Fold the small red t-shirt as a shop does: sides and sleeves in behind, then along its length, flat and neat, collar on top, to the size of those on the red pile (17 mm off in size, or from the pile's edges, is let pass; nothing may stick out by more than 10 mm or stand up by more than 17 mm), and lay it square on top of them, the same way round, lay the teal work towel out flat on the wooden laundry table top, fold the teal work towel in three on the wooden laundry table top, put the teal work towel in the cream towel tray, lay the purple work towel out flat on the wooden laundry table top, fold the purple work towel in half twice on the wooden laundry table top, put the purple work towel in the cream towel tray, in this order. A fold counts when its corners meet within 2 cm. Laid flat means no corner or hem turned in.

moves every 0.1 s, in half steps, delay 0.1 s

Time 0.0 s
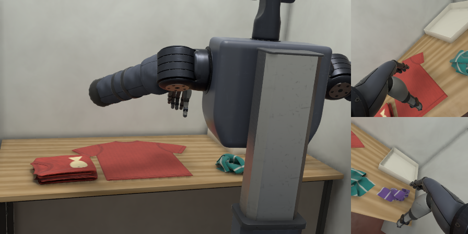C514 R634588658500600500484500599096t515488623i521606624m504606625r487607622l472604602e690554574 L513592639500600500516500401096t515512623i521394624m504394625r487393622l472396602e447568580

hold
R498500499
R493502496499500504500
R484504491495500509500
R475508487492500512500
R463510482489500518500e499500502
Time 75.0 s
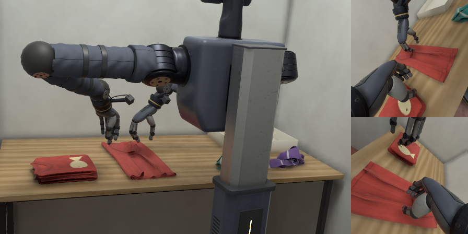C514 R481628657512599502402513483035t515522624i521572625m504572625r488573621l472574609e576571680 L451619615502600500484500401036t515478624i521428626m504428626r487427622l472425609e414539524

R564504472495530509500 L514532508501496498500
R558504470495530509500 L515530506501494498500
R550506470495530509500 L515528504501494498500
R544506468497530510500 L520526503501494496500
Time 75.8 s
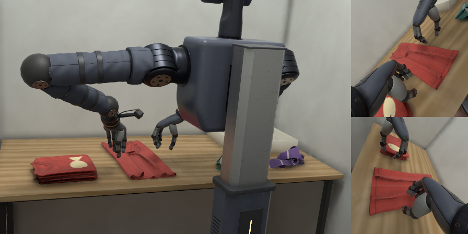C514 R500631643498600495404499527036t515522624i521572625m504572625r488573621l472574609e598587674 L460631616507600502492503400036t515478624i521428626m504428626r487427622l472425609e411549533

R514516462498530506500 L528524497501492496500
R512518462499532504500e497544466 L528524497503494497500
R512522462499532504500e495544464 L526524495503494497500
R512524464499530504500 L527524493503496497500
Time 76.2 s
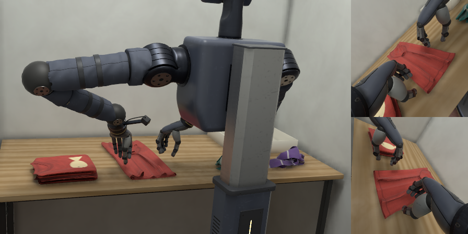C514 R502634636493600495411496546036t515522624i521572625m504572625r488573621l472574609e598594668 L465636616509600504497504400036t515478624i521428626m504428626r487427622l472425609e410553536

R513526466498530506500 L525522490503496497500
R513526468498528506500 L523520490503496497500
R510524472499524504500 L521518491502496499500
R508518477499518502500 L517514492502496499500
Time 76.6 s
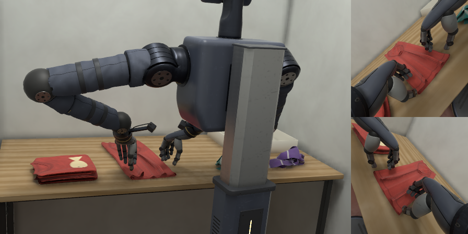C514 R504640629488599495424494564036t515522624i521572625m504572625r488573621l472574609e598604658 L471640614511599506500506400036t515478624i521428626m504428626r487427622l472425609e411558538

R506512485499512502500 L510510494
R502510492502508501500 L505508495
R501516496 L502512499
R501522498500500500500 L502518501
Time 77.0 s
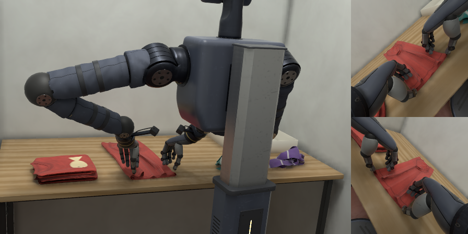C514 R505643626487599497430493571036t515522624i521572625m504572625r488573621l472574609e598609652 L473643613512599507502507400036t515478624i521428626m504428626r487427622l472425609e411561539

R500524500e506500502 L500522500
R500524500e504500501 L500522500
R500518500e502500499 L502518501
R502514501 L500514500
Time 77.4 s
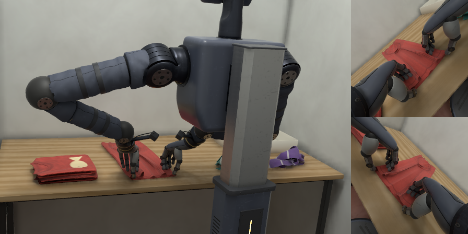C514 R505648626486599497429493570036t515522624i521572625m504572625r488573621l472574609e599609652 L473648613512599507502507400036t515478624i521428626m504428626r487427622l472425609e412564540

R502508501 L501508498
R500506500 L500506500
hold
R500502500 L500502500
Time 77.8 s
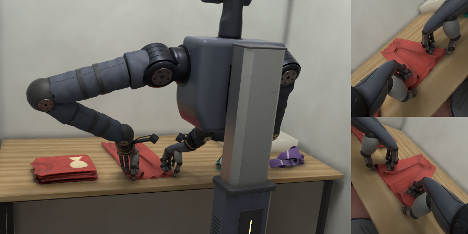C514 R505649626486599497429492570035t515522624i521572625m504572625r488573621l472574609e599609652 L473649613512599507502507400036t515478624i521428626m504428625r487427622l472425609e412565540

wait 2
R497502503t500505500i500495500m500496500r500496500l500496500 L500502506t500495500i500505500m500504500r500505500l500504500
R494502507t500506500m500495500r500495500l500495500 L499502510i500506500m500505500l500505500
R492502508t500506500i500495500m500495500l501495500 L499500510t500495500i500506500m500505500r500506500l500505500
R492502508t500505500i500494500m500495500r500495500l501495500 L499500510t500496500i500506500m500505500r500506500l501505500
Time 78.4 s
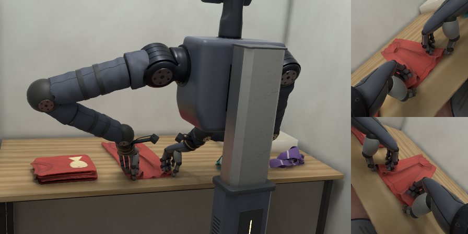C514 R505649627486599497429492570029t515525625i521569626m504569625r488569621l472571609e599609652 L473649614512599508502507400029t515475624i521432626m504431625r487431622l472428609e412566541

R494500507t500505500i500495500m500496501r500496500l500495500 L499500510t500496500i500506500m500504500r500505500l501505500
R494500507t500504500i500495500m500496501r500496500l500495500 L499502510t500496500i500506499m500504500r500506500l500506500
R494502507t500505500i500494500m500496501r500496500l500495500 L500502508t500496500i500506500m500504501r500505500l500505500
R494502507t500505500i500495500m500496500r500496500l500495500 L500500508t500496500i500506500m500503501r500505500l500505500
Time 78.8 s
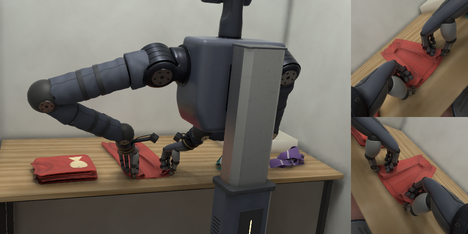C514 R503649628486599497429493570016t515531625i521562626m504562625r488564621l472565609e598608652 L473649616512599507502507400017t515471624i521439626m504438624r487438622l473435609e412566542

R495502505t500505500i500494500m500496501r500496500l500495500 L500500508t500495500i500505500m500504501r500505500l500506500e497500510
R495502505t500505500i500494500m500496501r500496500l500495500 L500502506t500495500i500507500m500504501r500505500l500506500e497500510
R496502505t500506500i500494500m500496501r500496500l500495500 L501502504t500494500i500506500m500504501r500506500l500506500
Rt499506499i500494499m500496500r500496500l500494500 L499502504t499494499i500508498m500505500r500506500l500506500
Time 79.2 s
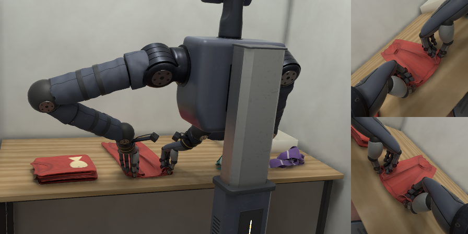C514 R502649629486599497429492570005t516536625i521556626m504555625r488558621l472559609e597608653 L473649618512599508502507400008t516467625i521445626m504444625r487445622l472442609e412566544

Rt499507499i500493498m500495500r500496500l500494500 Lt499493499m500505500r500506500l500506500
Rt499505499i500493498m500495500r500496500l500494500 Lt499495499m500506499r500505500l500505500
R500504500i499497499m500499499r500494500 Lt500496499m500506500
Rt500512496i499494498m500498498r500494500 Lt500492498m500502499
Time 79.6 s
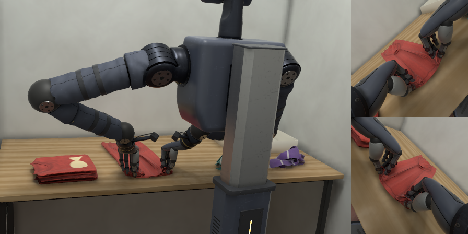C514 R502649630486599497429492570001t515536626i522552626m504552626r488553621l472551610e597608653 L473649618512599508502507400002t515466625i522450625m504448626r487452622l472449610e412567544

Rt501517495i498492497m500497498r500495500 Lt500486496i499505498m500502498
Rt501519493i499490496m500495498 Lt501481494i499508497m501503497
Rt501518494
hold
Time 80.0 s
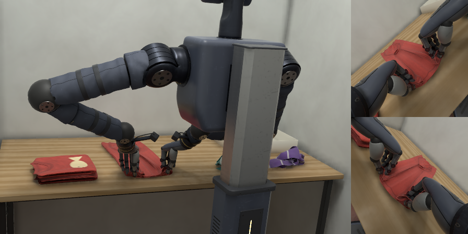C514 R502649630486599497429492570000t515538625i522553626m504553625r488547622l472549609e597608653 L473649618512599507502507400000t516464625i522450625m505449625r487453622l472451610e412567544

Li498508497
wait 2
R499498502 L500498500
R498492506 L497492503
R497484510 L495484509
R497474512 L494474513
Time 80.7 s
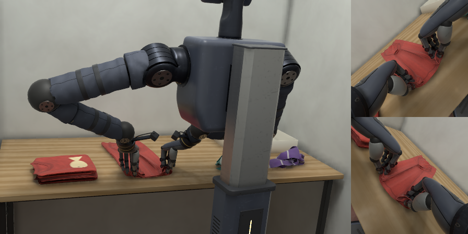C514 R501648630487599497429493570000t515538625i522553626m504553626r488547621l472549609e597608654 L472648618512599507502507400000t515463625i521450626m505449625r487453622l472451610e411566544

R494470515e491488516 L494470515
R493470517e489486518 L494470515
R490472520e489488516 L493472519
R490472520e492488514 L490474520
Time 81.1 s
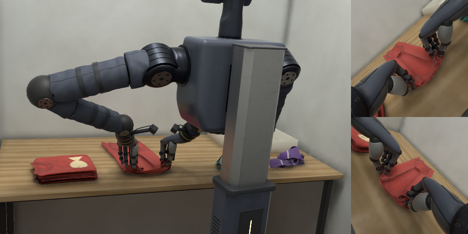C514 R500642634487599497429493570000t515538625i522553626m504553626r488547621l472549609e595605657 L471642622512599507502507400000t515463625i521450626m505449625r487453622l472451610e410563544

R492474523e491488516 L490474522
R492476523e491488516 L489474524
R489476524e492488514 L491476525
R489478524e492486512 L491478525
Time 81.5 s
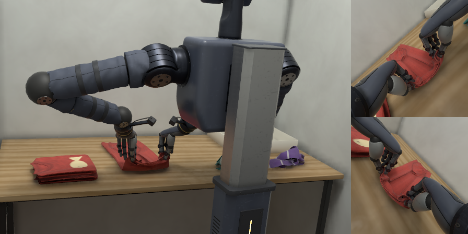C514 R498636638486599497429493570000t515538625i522553626m504553626r488547621l472549609e593603660 L469636627512599507502507400000t515463625i521450626m505449625r487453622l472451610e409561546

R492486521 L492486521
R494492515 L494492513
R498496506 L496496505
hold
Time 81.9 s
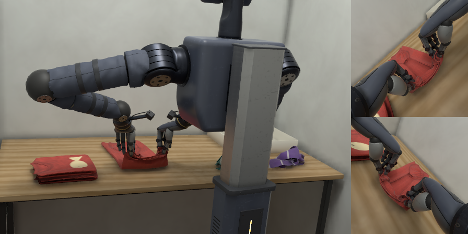C514 R496633642487599497429493570000t515538625i522553626m504553626r488547621l472549609e593601662 L467633630512599507502507400000t515463625i521449626m505449625r487453622l472451610e409560547

L500500500
R500500500
hold
R499496502 L499496502
R499492504 L499490504
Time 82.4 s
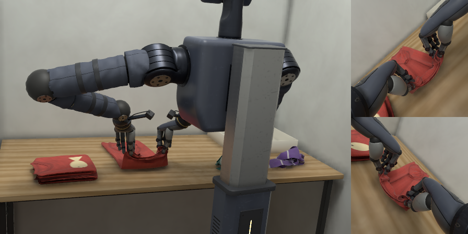C514 R496633642486599497429493570000t515538625i522553626m504553626r488547621l472549609e593601662 L467633631512599507502507400000t515463625i521449626m505449625r487453622l472451610e409560547

R496482507 L496482505
R495474511498500499500 L494474509499500498500
R493464517 L491464516
R492458523498500501500 L490458522499500498500
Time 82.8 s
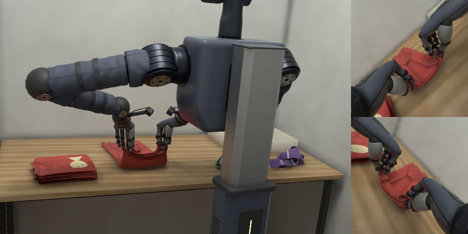C514 R496630644487599496429493571000t515538625i522553626m504553626r488547621l472549609e592600663 L466630632512599507502507400000t515463625i521449626m505449625r487453622l472451610e409558547

R488452530496500501500 L486454529
R484450535e484470527 L482452535497500497500
R481454538496500499500 L481454538
R480460542496500499500 L478460542497500497500
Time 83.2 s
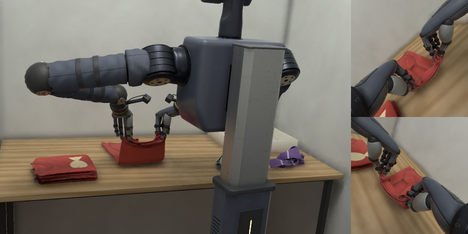C514 R493619651486599494429495571000t515538625i522553626m504553626r488547621l472549609e588593669 L463619639515599505502505400000t515463625i521449626m505449625r487453622l472451610e408554550

R481468547496500499500 L477466546
R481472549 L476472549498500499500
R477476554498500499500 L477476554496500501500e496490545
R474480559497500497500 L474478557
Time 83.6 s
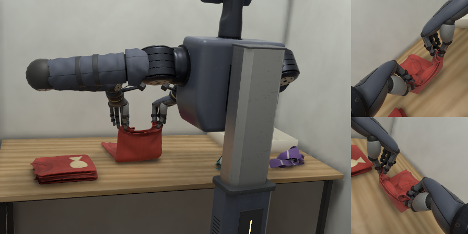C514 R489612659487599491429497571000t515538625i522553626m504553626r488547621l472549609e586590672 L459612647516599504502503400000t515463625i521449626m505449625r487453622l472451610e407553555

R471486561 L472484559498500499500
R472492559499500498500 L472492559496500499500
R472502557497500497500e483480510 L474502559496500501500
R474510557497502497500e483480510 L474510559496500501500
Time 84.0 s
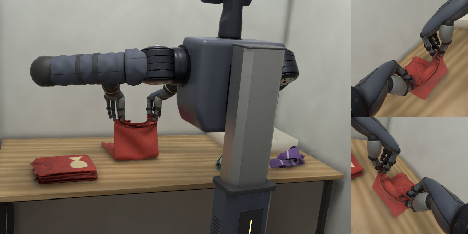C514 R482609674490599489429500571000t515538625i522553626m504553626r488547621l472549609e581584675 L452609661516599500502499400000t515463625i521449626m505449625r487453622l472451610e407553568

R474518557497502497500 L474520557494500500500
R474524557497500497500 L474526557494500500500
R475528553495500496500 L475530553496498501500
R476532551497500497500 L476532549496498501500
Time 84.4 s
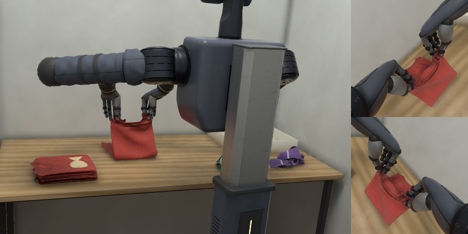C514 R477614686493599486430505571000t515538625i522553626m504553626r488547621l472549609e576582676 L447614674516599495502495400000t515463625i521449626m505449625r487453622l472451610e410555579

R479536548497500495500 L479536546494500500500
R480540544497500495500 L480540544494500500500
R481546540495500496500 L480546542494500500500
R483550539495500496500 L483550541494500500500
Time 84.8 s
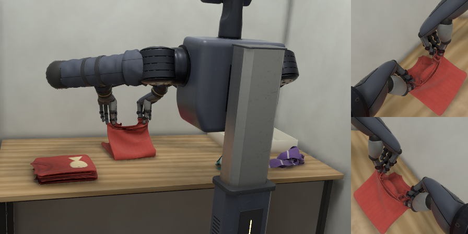C514 R472622696496598482430510570000t515538625i522553626m504553626r488547621l472549609e570581674 L442622684516598490502490401000t515463625i521449626m505449625r487453622l472451610e414559589

R484552535497500495500 L484552535496500501500e523516544
R485550533497502495500 L485550531496500501500
R486548527 L486546527496500501500
R490544522498500499500 L490544522
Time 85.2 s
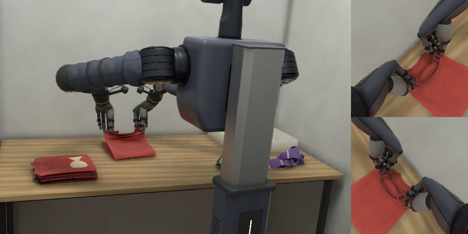C514 R469633703500598478430515570000t515538625i522553626m504553626r488547621l472549609e562581671 L439633691516598486502485401000t515463625i521449626m505449625r487453622l472451610e419564598

R493536517 L493536517498500501500
R495528511499500498500 L494528513
R496518507 L495518509
R496510505 L497512503500498500500
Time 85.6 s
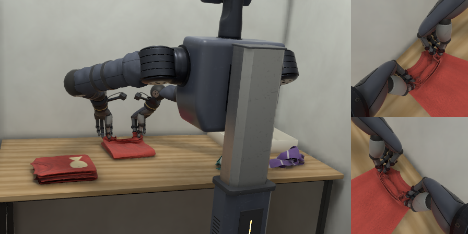C514 R467641707501597477430517570000t515538625i522553626m504553626r488547621l472549609e557581669 L437641695516597484502483401000t515463625i521450626m505449625r487453622l472451610e423567602

L499504502
R502502501
hold
hold
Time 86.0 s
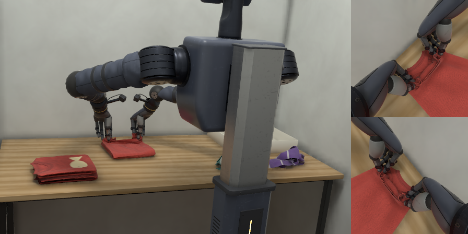C514 R467642707501597477430517570000t515538625i522553626m504553626r488547621l472549609e556581668 L437642695516597484502483401000t515463625i521450626m505449625r487453622l472451610e423568603

R499502502 L499502502
R497506503 L499506504
R497506503e494492500 L499508504
R497506503e495490503 L497508503
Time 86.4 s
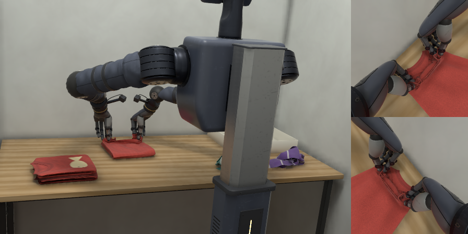C514 R467642708501597477431517570000t515538625i522553626m504553626r488547621l472549609e556581668 L437642695516597484502483401000t515463625i521450626m505449625r487453622l472451610e424568603

R499506504e495490503 L497506503
R499506504e495492503 L499506504
hold
hold
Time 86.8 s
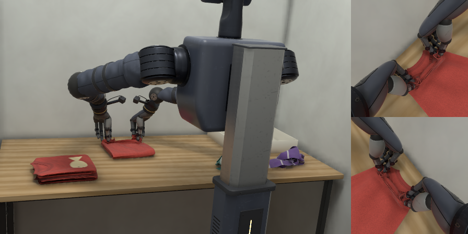C514 R466644709501597477431517570000t515538625i522553626m504553626r488547621l472549609e554579669 L436644696516597484502483401000t515463625i521450626m505449625r487453622l472451610e425569604

hold
hold
R499500502502500501500t501515495i499493498m501498499r500503501l500502500 L499500502t501488496i500505498m500501499r500497500l500498500
R497500503503500503500t500501498i499505500m500508500r500509501l498510501 L498500506502500501500t500500499i500493501m499491501r499488501l498490501
R496500505503500503500t500485499i499513499m500520500r498527502l499522501e503494505 L498500506504500501500t500515500i500481501m499484500r498472502l499478501
